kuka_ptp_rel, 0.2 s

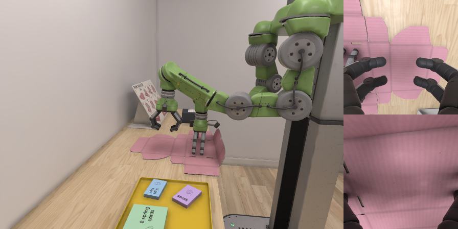R joints -30 -31 62 78 126 140 71, 373 -29 -3, 2 1 -100, 8 100 1, 126, tips 18 -101 127, 18 100 130, -18 101 130, -18 -102 129. L joints -16 -3 73 47 116 151 -48, 530 71 113, 7 0 -100, 100 -1 7, 46, tips 18 31 131, 18 -31 130, -18 -31 130, -18 31 131. Torso joints 660. Base. Camera 405 917 418, 11 -96 -26, -99 -12 1

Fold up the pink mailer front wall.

R: PTP_REL {A1 -2.41, A2 -2.91, A3 -0.16, A4 3.38, A5 -0.43, A6 0.55, A7 2.00}
R: SET_middle({middle_x 0.0, middle_y 1.2, middle_z -0.7})
L: PTP_REL {A1 0.76, A2 17.96, A3 -10.16, A4 -13.09, A5 4.35, A6 -3.41, A7 2.68}
L: GRIP(46.0)
